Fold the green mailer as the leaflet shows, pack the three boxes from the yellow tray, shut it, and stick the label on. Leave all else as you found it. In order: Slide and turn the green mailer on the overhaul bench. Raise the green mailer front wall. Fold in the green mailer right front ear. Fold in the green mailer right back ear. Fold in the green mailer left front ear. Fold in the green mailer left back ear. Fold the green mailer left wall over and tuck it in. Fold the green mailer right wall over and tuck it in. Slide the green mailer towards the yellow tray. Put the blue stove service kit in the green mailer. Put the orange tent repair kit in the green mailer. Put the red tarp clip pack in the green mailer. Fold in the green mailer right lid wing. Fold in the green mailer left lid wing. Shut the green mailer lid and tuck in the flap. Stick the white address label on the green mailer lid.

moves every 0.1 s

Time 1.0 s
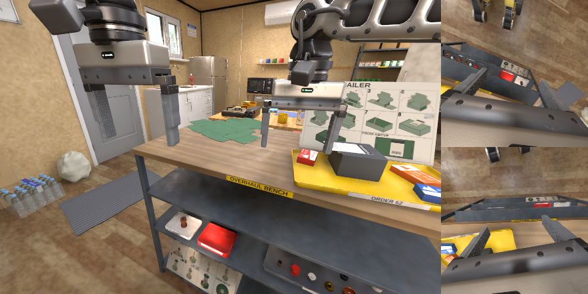C523 R538536329500600500404500528110e573493267 L467525313500600500404500528110e406488280 E516523

hold
B500500503
B500500509
B500500519
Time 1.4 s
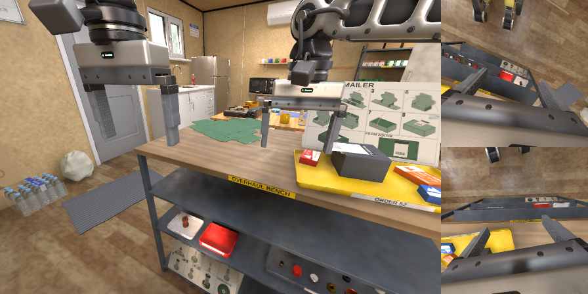C523 R538536329500600500404500528110e573493267 L467525313500600500404500528110e406488280 E516523

B500500529
R499500500 L499500500 B500500538
B500500546
B500500554
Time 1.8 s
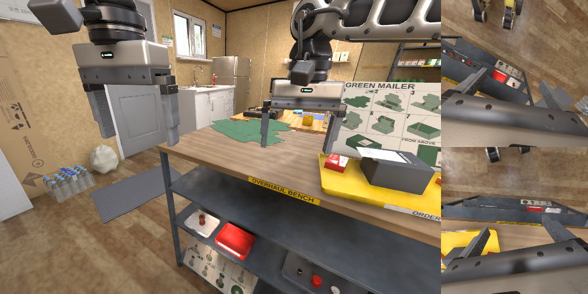C523 R537536329500600500404500528110e573493266 L467525313500600500404500528110e407488281 E516523

R499500500 B500500562
B500500568
L499500500 B500500573
B500500577
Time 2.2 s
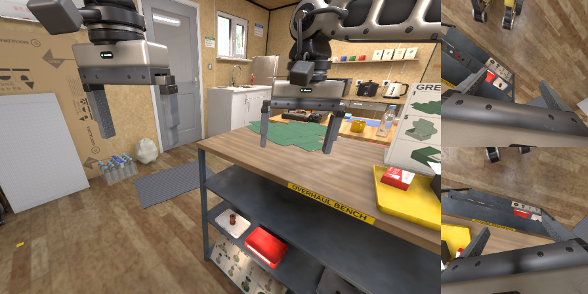C523 R537536329500600500404500528110e574493265 L467525313500600500404500528110e408488282 E516523

B500500580
L500500499 B500500582
B500500583
B500500582
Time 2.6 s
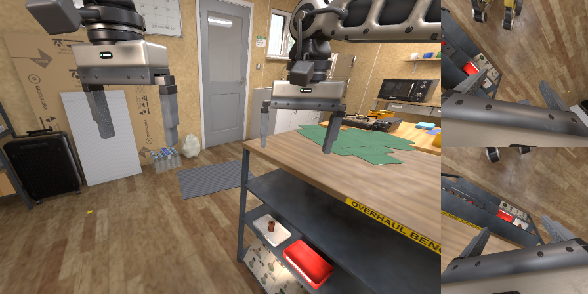C523 R537536329500600500404500528110e574493265 L467525313500600500404500528110e408488282 E516523

B500500581
B500500578
B500500574
B500500569
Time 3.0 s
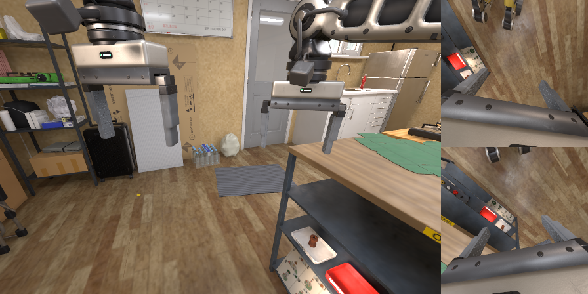C523 R537536329500600500404500528110e574493265 L467525313500600500404500528110e407488282 E516523

B500500564
B500500557
B500500549
B500500541
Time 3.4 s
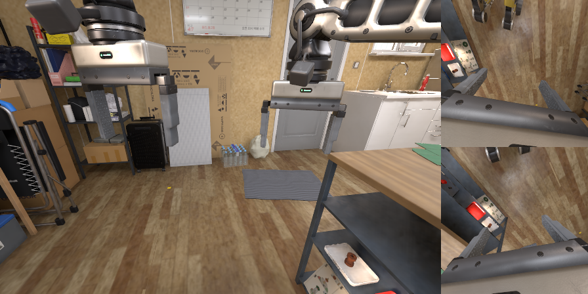C523 R537536329500600500404500528110e573493266 L467525313500600500404500528110e407488281 E516523

L501500501 B500500532
R501500500 B500500523
L501500500 B500500513
L501500500 B501500505
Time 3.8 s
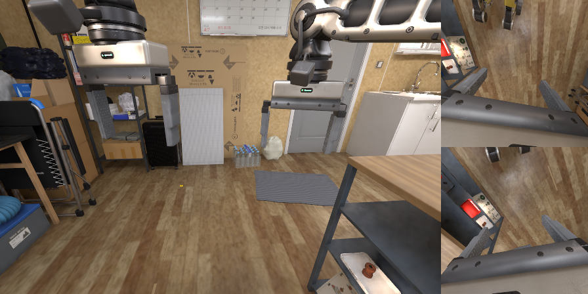C523 R538536329500600500404500528110e573493267 L467525313500600500404500528110e406488280 E516523

R501500500 B505500500
B511500499
B519500500
B526500500
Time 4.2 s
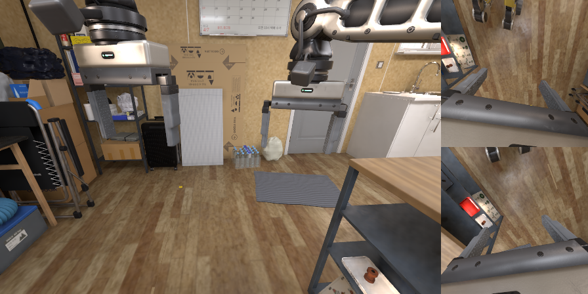C523 R538536329500600500404500528110e572493266 L467525313500600500404500528110e406488278 E516523

B533500500
B539500500
B544500500
B550500500
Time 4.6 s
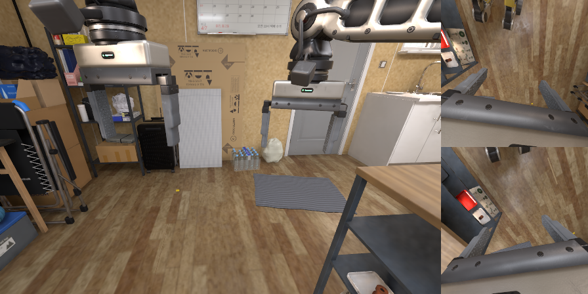C523 R538536329500600500404500528110e572493265 L467525313500600500404500528110e405488277 E516523

B555500500
B559500500
B563500500
B567500500
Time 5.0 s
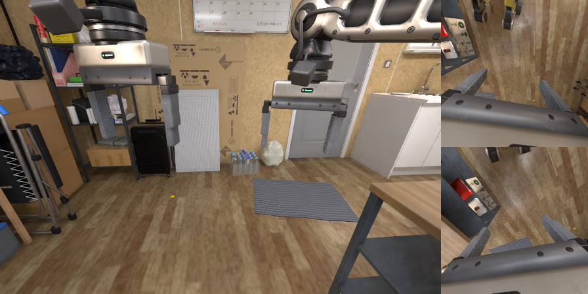C523 R538536329500600500404500528110e572493264 L467525313500600500404500528110e405488276 E516523

B570500500
B571500500
B573500500
B574500500
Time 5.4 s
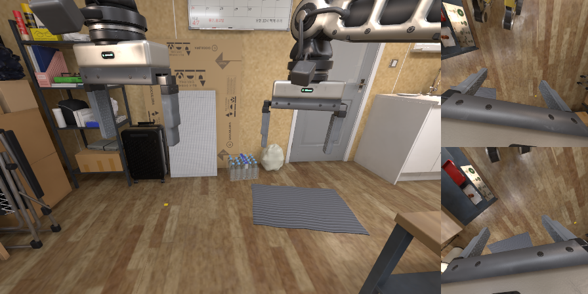C523 R538536329500600500404500528110e571493264 L467525313500600500404500528110e405488276 E516523

B574500500
B573500500
B572500500
B571500500
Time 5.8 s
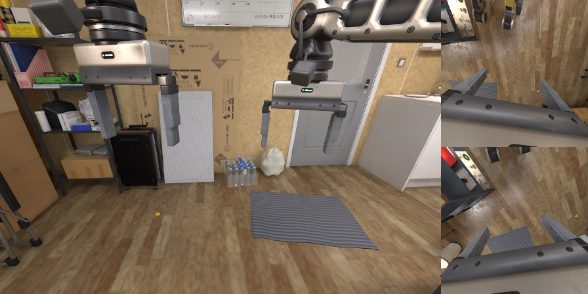C523 R538536329500600500404500528110e571493264 L467525313500600500404500528110e405487276 E516523

B568500500
B565500499
B561500499
B557500500
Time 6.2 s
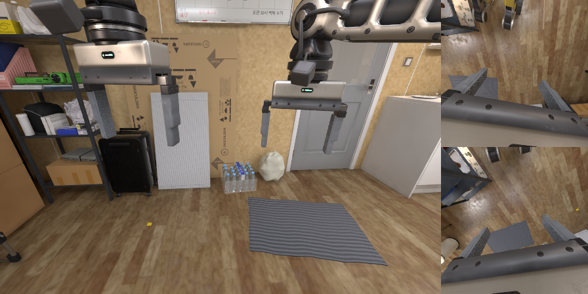C523 R538536329500600500404500528110e572493264 L467525313500600500404500528110e405487277 E516523

B552500500
B547500500
B541500500
B535500500
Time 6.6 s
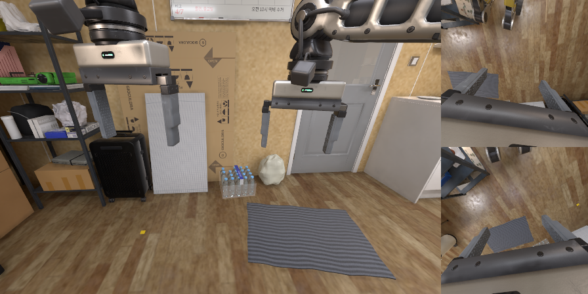C523 R538536329500600500404500528110e572493265 L467525313500600500404500528110e405487278 E516523

B528500500
B521500500
B515500500
B508500500
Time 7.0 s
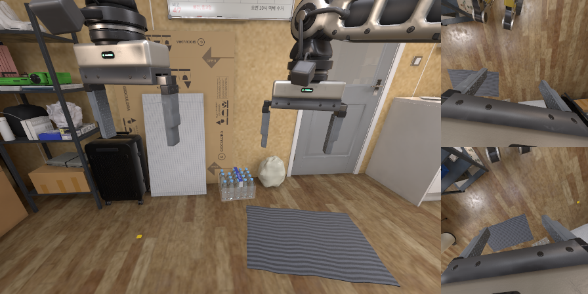C523 R538536329500600500404500528110e572493267 L467525313500600500404500528110e406487279 E516523

B503500498
B500500493
B500500486
B501500478
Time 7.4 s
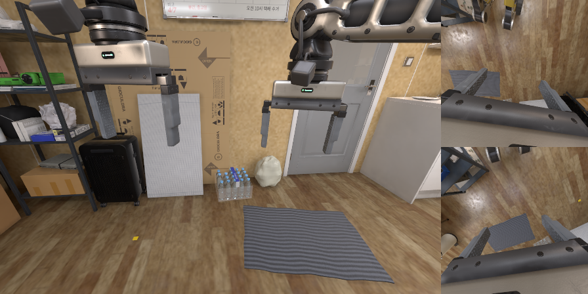C523 R538536329500600500404500528110e572493268 L467525313500600500404500528110e405488279 E516523

B501500470
R501500500 L501500500 B501500463
B502500456
B502500449
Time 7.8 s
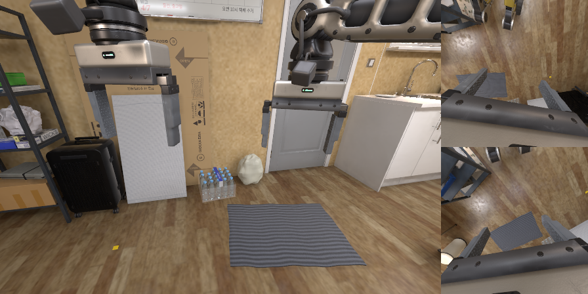C523 R538536329500600500404500528110e572493269 L468525313500600500404500528110e405487278 E516523

B502500443
R501500499 B502500438
B503500433
B503500428
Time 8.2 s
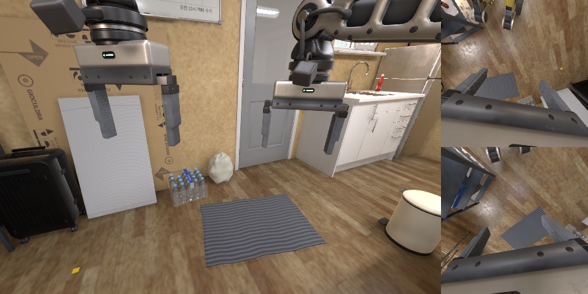C523 R538536329500600500404500528110e572493269 L468525313500600500404500528110e404487277 E516523

L501500500 B502500424
B502499421
B503499418
B503500416
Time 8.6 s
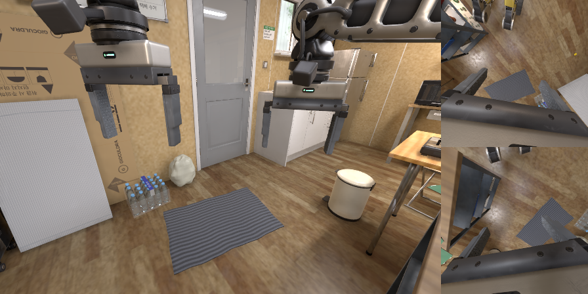C523 R538536329500600500404500528110e571493269 L468525313500600500404500528110e404487277 E516523

B503500415
B503500415
B503500415
B503500416
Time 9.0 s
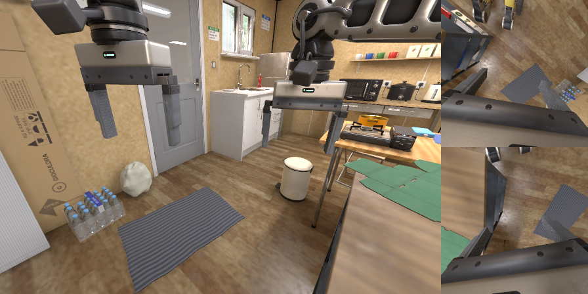C523 R538536329500600500404500528110e571493269 L468525313500600500404500528110e404487277 E516523

B502500418
B502500420
B503500423
B503499427
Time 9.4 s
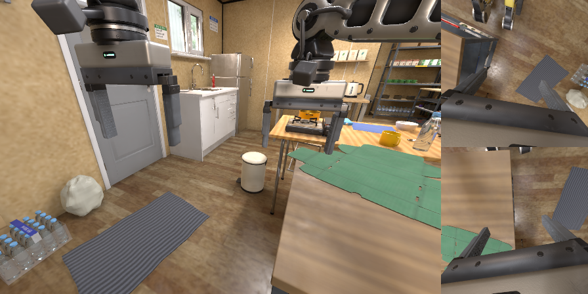C523 R538536329500600500404500528110e572493269 L468525313500600500404500528110e405487277 E516523

B502499431
B502500436
B502500442
B502500448
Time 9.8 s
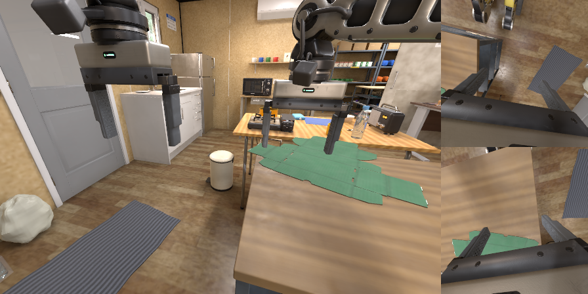C523 R538536329500600500404500528110e572493268 L468525313500600500404500528110e405487278 E516523

B501500454
L499500500 B501500461
R499500500 B501500469
B501500476
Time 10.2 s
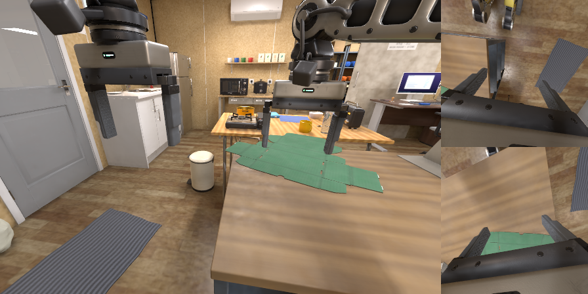C523 R538536329500600500404500528110e573493268 L468525313500600500404500528110e406487279 E516523

R499500500 B501500483
R499500500 L499500499 B500500491
R499500501
hold
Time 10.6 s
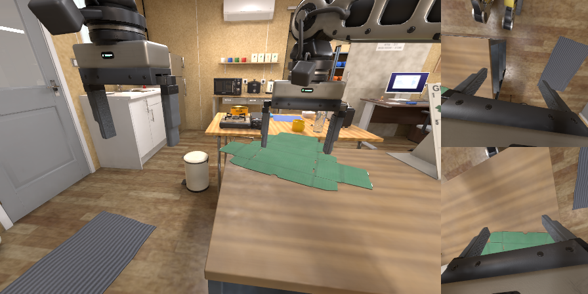C523 R538536329500600500404500528110e573493267 L467525313500600500404500528110e406487280 E516523

hold
hold
hold
E494509
E477532
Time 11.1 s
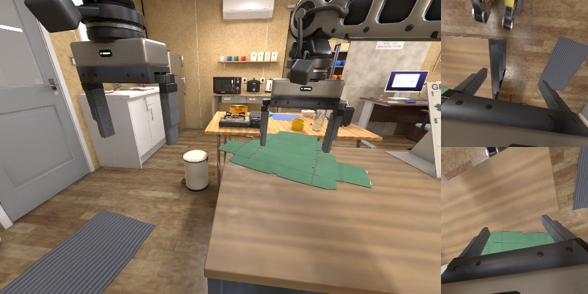C524 R536536330500600500404500527110e572493268 L466524312500600500404500527110e405487278 E515524

E456561
E441581
E442580
E459556
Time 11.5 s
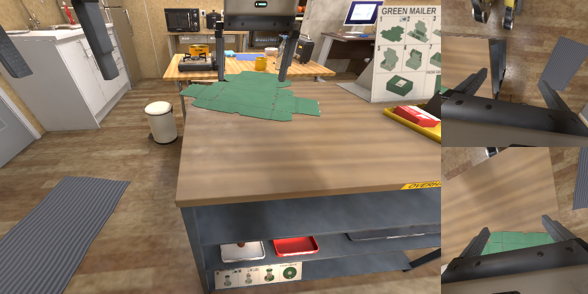C542 R512528338500600500400500505110e561486286 L448517305500600500400500505110e396480258 E502542

hold
hold
hold
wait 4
R499500500
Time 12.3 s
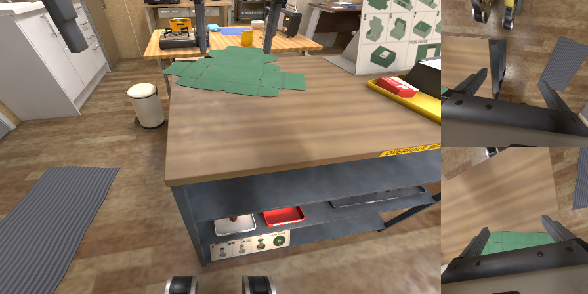C546 R507527339500600500400500500110e558484290 L444515303500600500400500500110e394478254 E500546

R496501500499501502500
R491502499499503505500
R486503498498505508500
R481503497497507511500
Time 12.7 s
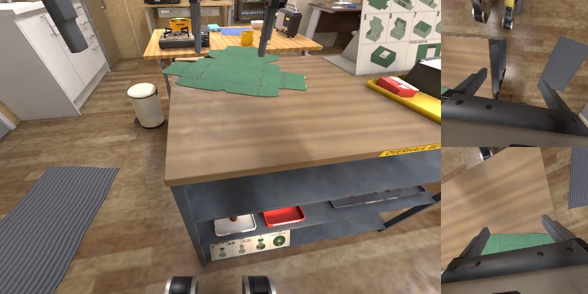C546 R503527339493600499400494504110e558485290 L444515303500600500400500500110e394478254 E500546

R477503497495509513500
R473502496493512515500
R468500495491514518500
R464497495489516520500e504509506
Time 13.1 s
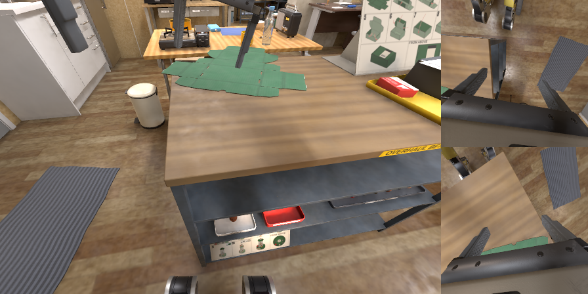C546 R492528337471595492406473522110e559489293 L444515303500600500400500500110e394478254 E500546

R462492495486518522500e504510506
R461486496482520524500e505513507
R462481497478522525500
R463474500473524525500
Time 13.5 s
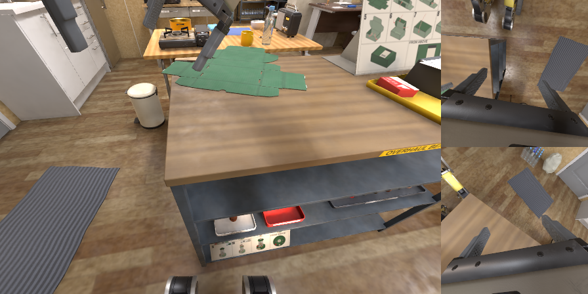C546 R475523336437576484431455556110e561494296 L444515303500600500400500500110e394478254 E500546

R465468503468525526500
R470462509463525527500
R478458515458525528500
R486455524453525528500
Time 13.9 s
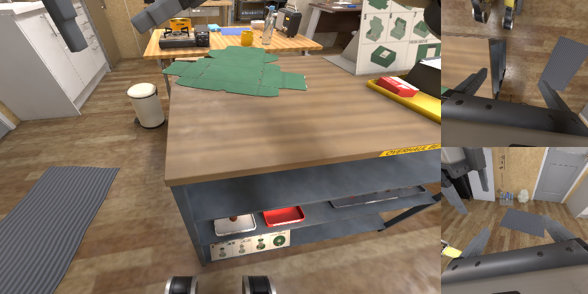C546 R462507339408535483474478594110e564502299 L444515303500600500400500500110e395478254 E500546

R495455532448523528500
R505457541444521529500
R515463549441519530500
R522473556439517529500
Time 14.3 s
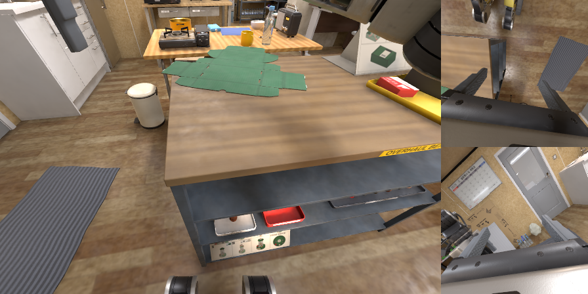C546 R464489356401487506498551586110e567512302 L444515303500600500400500500110e394478254 E500546

R525486561440516527500
R525498562442516524500
R525507559445517522500
R522513551448516522500
